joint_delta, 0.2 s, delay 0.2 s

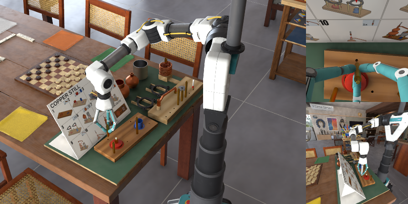R joints 72 23 -95 80 -105 75 17, 512 -10 99, -1 0 -100, -74 -67 1, 7, tips 0 -9 199, 9 6 200, -10 5 200. Torso joints 479. Base. Camera -121 1396 1496, 22 -75 -63, -96 -28 0

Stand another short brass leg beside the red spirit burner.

R493498498495493490500493t500506498i490495496m510495496 B500500500
